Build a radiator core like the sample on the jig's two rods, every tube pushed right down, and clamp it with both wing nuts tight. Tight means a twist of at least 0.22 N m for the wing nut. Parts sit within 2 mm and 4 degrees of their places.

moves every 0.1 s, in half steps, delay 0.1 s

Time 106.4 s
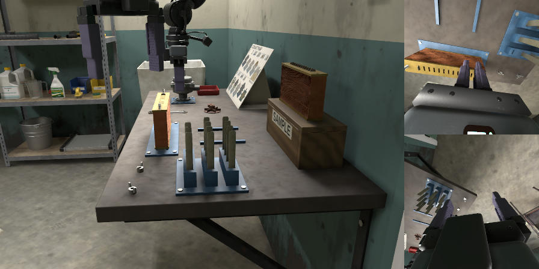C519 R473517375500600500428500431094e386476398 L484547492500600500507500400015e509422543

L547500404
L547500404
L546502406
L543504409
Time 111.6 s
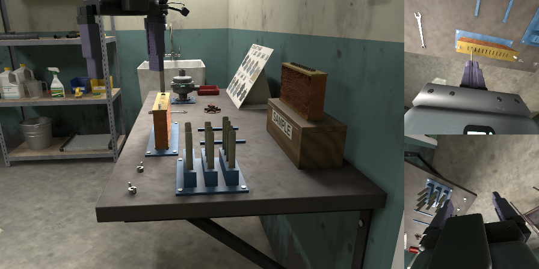C519 R473517375500600500428500431094e386476398 L464525529500600500507500400002e503392554

hold
L500508500
L501516498
L499522497
L500526500
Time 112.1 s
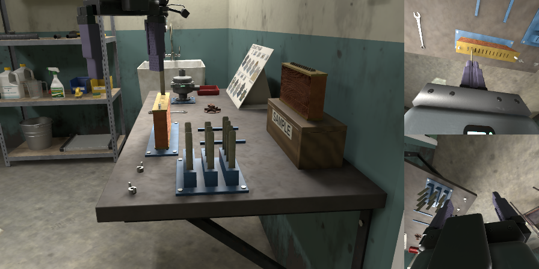C519 R473517375500600500428500431094e386476398 L465526529500600500507500400002e504394554

L500536500
L500550500
L500562500
L499568502
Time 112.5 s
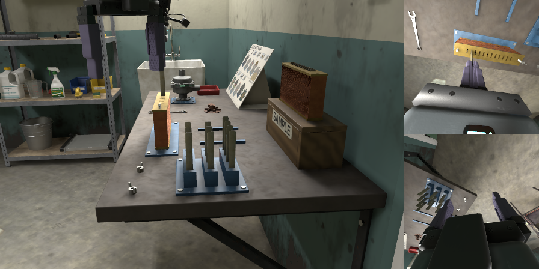C519 R473517375500600500428500431094e386476398 L465535528500600500507500400002e504403553

L500568500
L500564500
L500554500
L500542500
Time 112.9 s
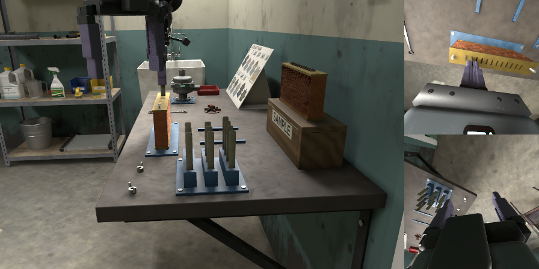C519 R473517375500600500428500431094e386476398 L465551528500600500507500400002e504417550

L500530500
L500522500500500500510
L500512500500500500505
hold
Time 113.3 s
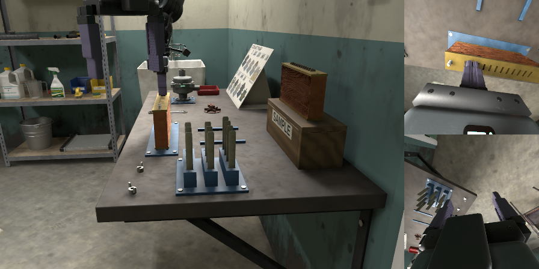C519 R473517375500600500428500431094e386476398 L464558529500600500507500400002e503424548

hold
L501498503500500500497
hold
L502500501500500500503
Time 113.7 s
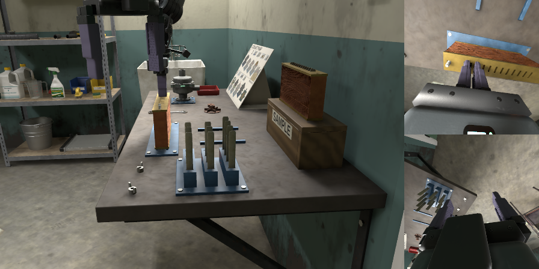C519 R473517375500600500428500431094e386476398 L464559528500600500507500400005e503424548

hold
hold
L500500500
hold
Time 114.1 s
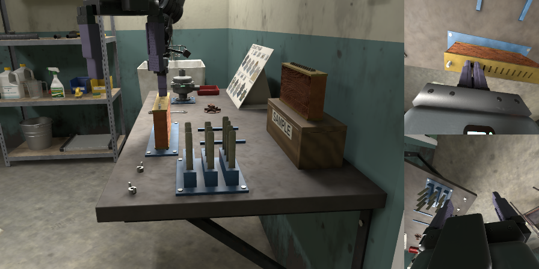C519 R473517375500600500428500431094e386476398 L465559528500600500507500400008e503424548

hold
hold
L500488500500500500506
L500474496500500500509
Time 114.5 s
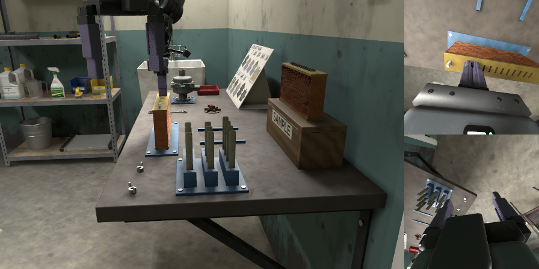C519 R473517375500600500428500431094e386476398 L465558528500600500507500400006e503424548

L509468470
L519468441
L525472416
L529476405
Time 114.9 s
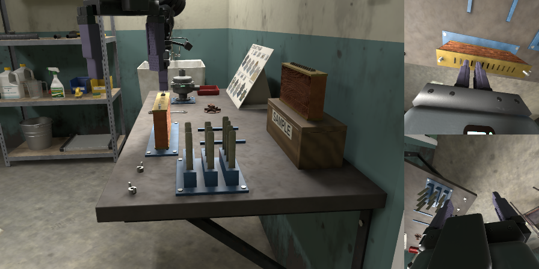C519 R473517375500600500428500431094e386476398 L467551519500600500507500400015e505419549

L531482399
L530486396e519526462
L530492396
L533496395
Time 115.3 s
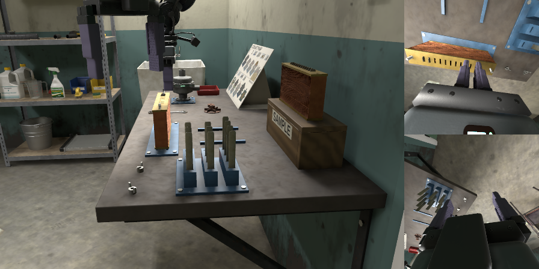C519 R473517375500600500428500431094e386476398 L474547497500600500507500400015e508422543

L532500397
L530500396
L530500396
L530500396
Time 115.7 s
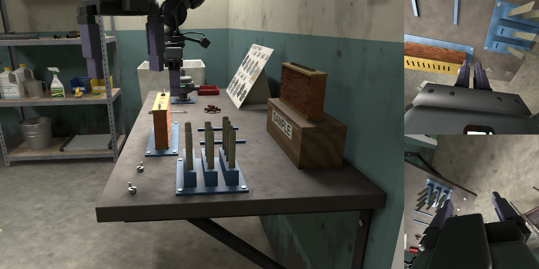C519 R473517375500600500428500431094e386475398 L481547473500600500507500400015e512432531

L530500396
L531502399e510532417
L525514416
L519526436
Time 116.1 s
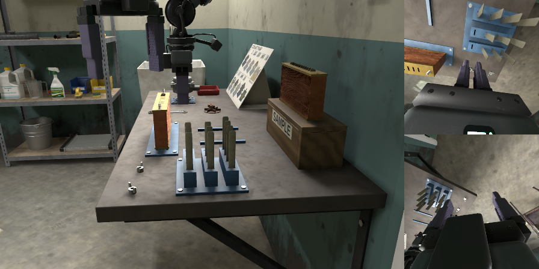C519 R473517375500600500428500431094e386476398 L488548450500600500507500400015e514441514

L511540464
L506548483
L502544494
L500532500
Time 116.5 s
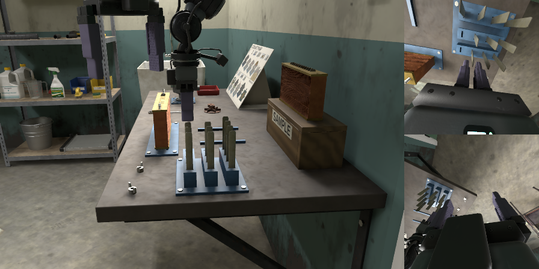C519 R473517375500600500428500431094e386476398 L491557443499600500507500400015e512447504

L500516500
hold
hold
L502500501500500500496
hold
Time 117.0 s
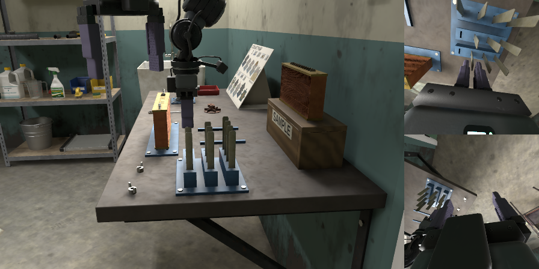C519 R473517375500600500428500431094e386476398 L491560443500600500507500400015e511449503

hold
hold
hold
L500500500500500500497
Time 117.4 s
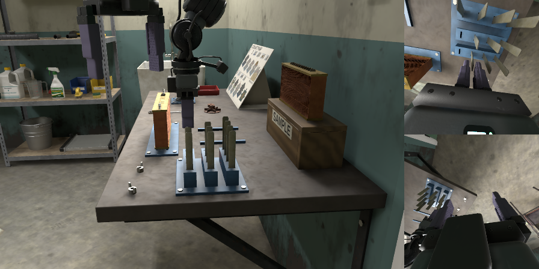C519 R473517375500600500428500431094e386476398 L491560443500600500507500400011e511449503

hold
L499500502500500500497
hold
L500500500
